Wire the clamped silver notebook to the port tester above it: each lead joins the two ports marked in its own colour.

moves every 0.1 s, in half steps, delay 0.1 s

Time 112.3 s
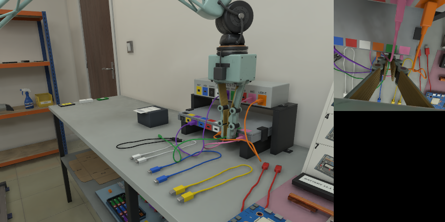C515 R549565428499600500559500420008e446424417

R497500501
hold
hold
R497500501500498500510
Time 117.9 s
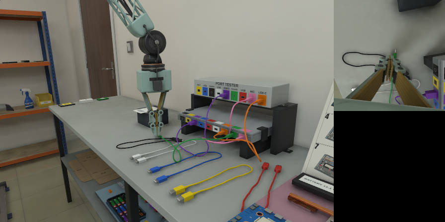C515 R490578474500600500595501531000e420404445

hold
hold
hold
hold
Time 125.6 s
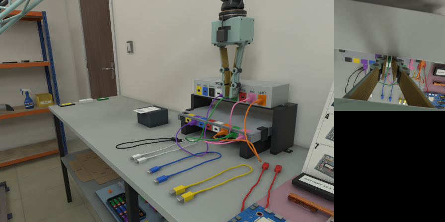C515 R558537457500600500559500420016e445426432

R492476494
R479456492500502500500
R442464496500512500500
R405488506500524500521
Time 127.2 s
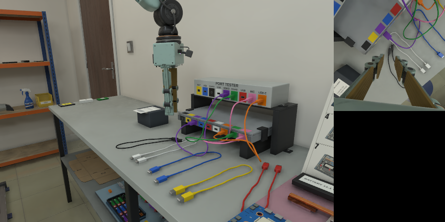C515 R504555469501600500466500406037e415398438

R500500500
hold
R497504501500500500475
R486522506
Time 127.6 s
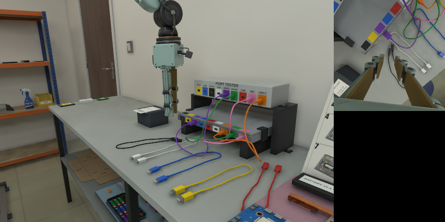C515 R504555469500600500466500406036e416398438

R473546513
R470574514
R472590511
R484584505
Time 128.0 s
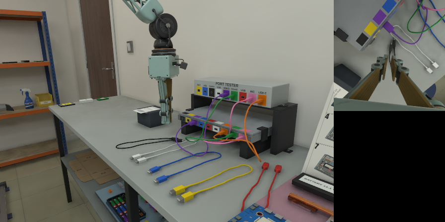C515 R498572472500600500466500406012e419402442

R495568502
R500548500
R502532501
R500514500
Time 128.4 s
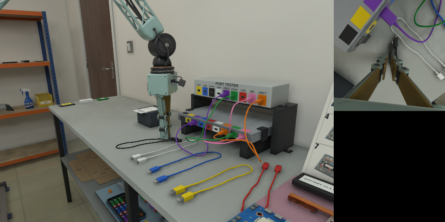C515 R498581472500600500466500406012e425408444

hold
R500504500500500500488
hold
hold
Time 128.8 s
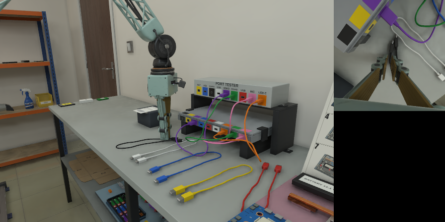C515 R498582472500600500467500406003e425408444

R500504500
hold
hold
hold
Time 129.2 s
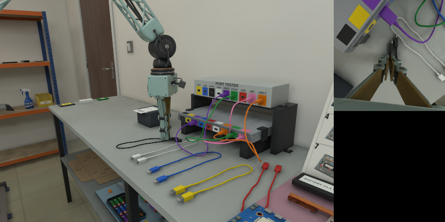C515 R498582472500600500467500406003e425408444

hold
R493496510
R486490520
R480496526
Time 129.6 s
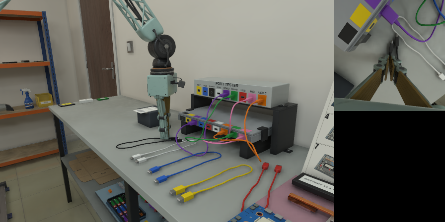C515 R496580475500600500466500406003e424407445

R480506526
R487508516
R497502505502500501500
hold
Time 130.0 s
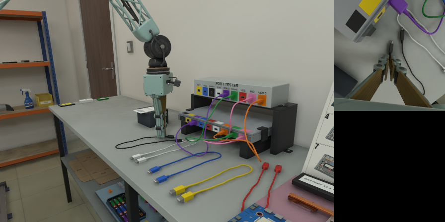C515 R493581478500600500466500406003e423407448

hold
hold
hold
R500502500500502500513
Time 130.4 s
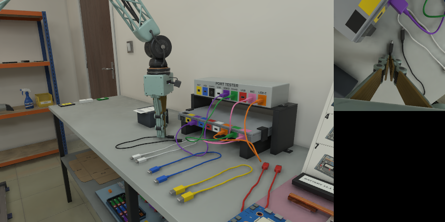C515 R493581478500600500466500406003e423407447

hold
hold
hold
R500496500500500500503
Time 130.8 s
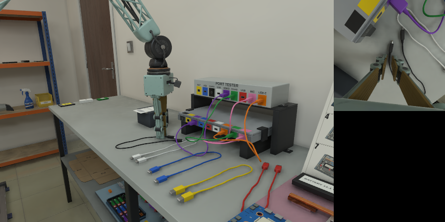C515 R493582478500600500466500406016e423407448

R500482500
R504470497
R518476491
R535496484
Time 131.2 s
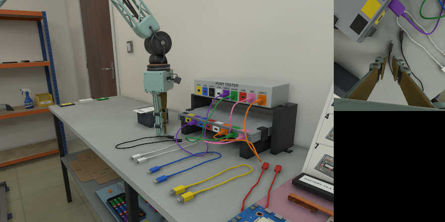C515 R496577477500600500466500406019e421405446

R538506483
R527504487
R514500494
hold
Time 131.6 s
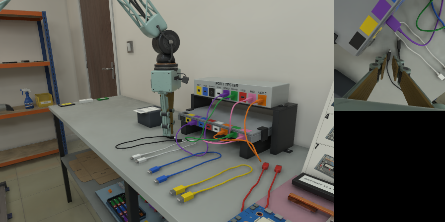C515 R501578474499600500466500406019e425408444

hold
hold
R498500504501502498500
R498502508500506500500
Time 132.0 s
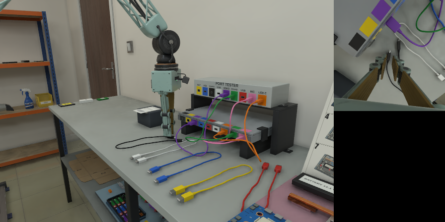C515 R501578475500600500464500407019e425408444

R499508506
R501516503500502500500
R500518500
R500518500
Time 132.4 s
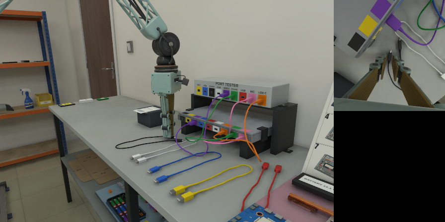C515 R501580475500600500463500407019e426410445

hold
hold
R500502500500500500481
hold
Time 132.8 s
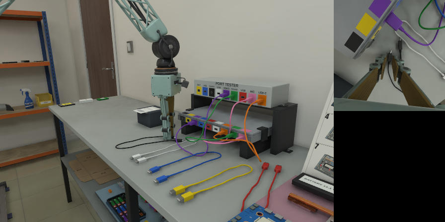C515 R501582475500600500463500407019e427410446

hold
hold
hold
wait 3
R502474501
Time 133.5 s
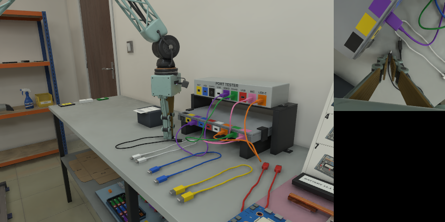C515 R501582475500600500463500407009e427410446

R504448500
R505436498
R509450500500494500500
R506466501499466502500
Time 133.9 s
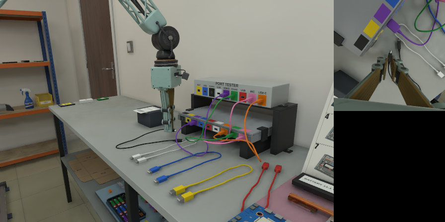C515 R502571475500600500464501407009e421405443

R506484501499436502500
R504494500500422500500
R504492500500420500500
R504490502501422498500
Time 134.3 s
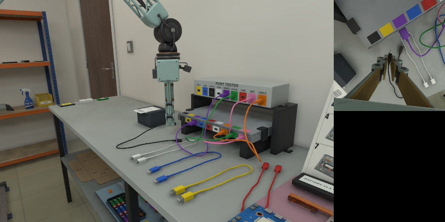C515 R503567475500600500511500401009e421404443

R505492503500422500500
R511492505498442499500
R517494511500470500500
R513496509500488500500
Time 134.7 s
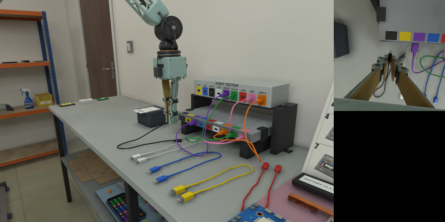C515 R505565476500600500557500418009e421405443

hold
R502502501
hold
R500500500
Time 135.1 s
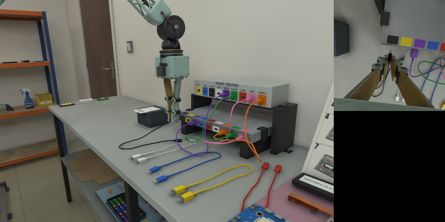C515 R506565477500600500559500419009e422405444

hold
R502500501
R506500505
R512498508500498500500
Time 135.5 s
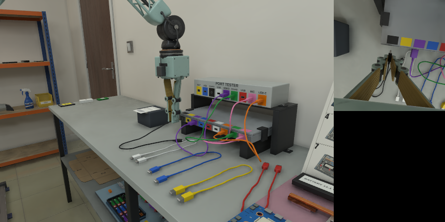C515 R507565477500600500559500419009e422405444

R512498508
R510500507
R508500506
R508498506
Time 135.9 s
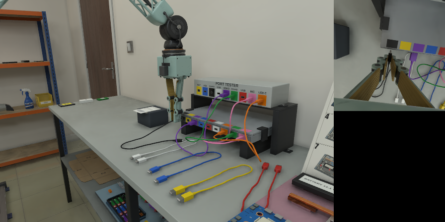C515 R509565479500600500560500420009e423407445

R508500506
R510500507
R512500508
R513500509
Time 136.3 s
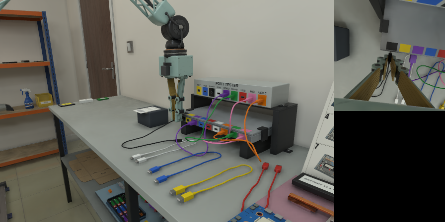C515 R510565480499600499560500420009e424408446

R516500513
R518500513
hold
R508500506
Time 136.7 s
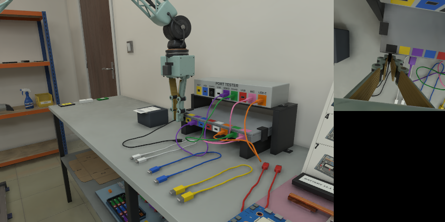C515 R511565481498600498560500420009e425409446

R502500501
R497500496
hold
R496498498
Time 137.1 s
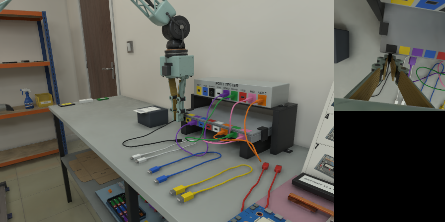C515 R511565481501600500560500420009e424408446

hold
hold
R496498498500500500510
R496498498500500500507
hold
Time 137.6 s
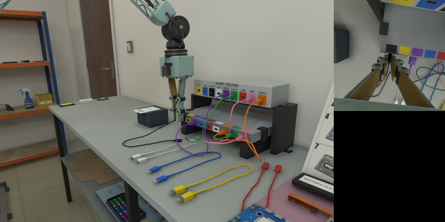C515 R511565481501600500560500420009e424408446

hold
R498492499
R496468498
R495438493500504500483
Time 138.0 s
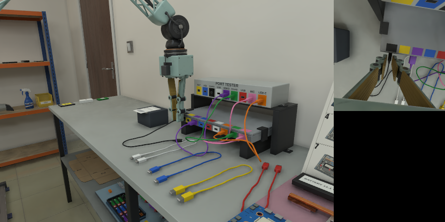C515 R510564480500600500560500420017e422406445

R495412484500516500500
R496404476499532502500
R506410470499556502500
R518424464499576502500
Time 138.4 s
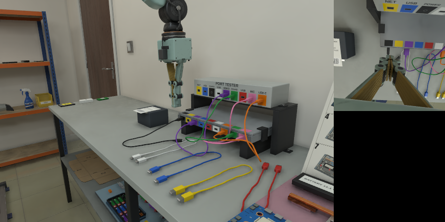C515 R510542475501600500538500407000e414398439

R525440454501580503500
R529452450501570503500
R528474453499546502500
R521492466497522501500
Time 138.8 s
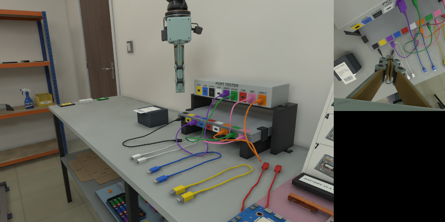C515 R515532467500600501492501400000e414396433

R511500483498508499500
hold
hold
hold
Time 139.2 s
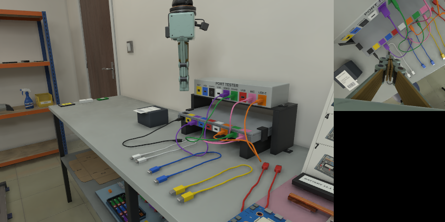C515 R517531463500600500485501401000e415396432

R476518504
R453540508
R456568507
R473592504
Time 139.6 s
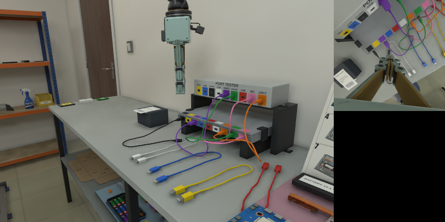C515 R511537464501600500485500401000e413395433

R487608503
R497610501
R500608500
R500602500
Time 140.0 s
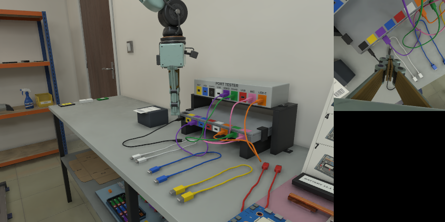C515 R508564465500600500485500401000e422404437

R498582499
R500560500501500498519
R500530500
hold
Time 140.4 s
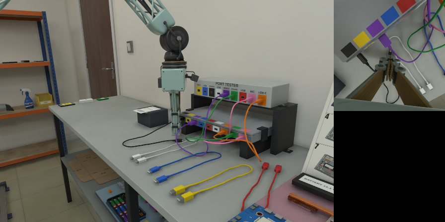C515 R508578465500600500485500401011e429410439

R500498500500500500500
hold
hold
hold
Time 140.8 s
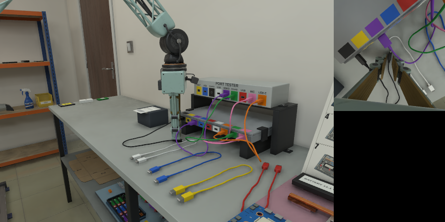C515 R508578465500600500485500401019e429410439

R500506500
R500512500
R500514500
R498512499
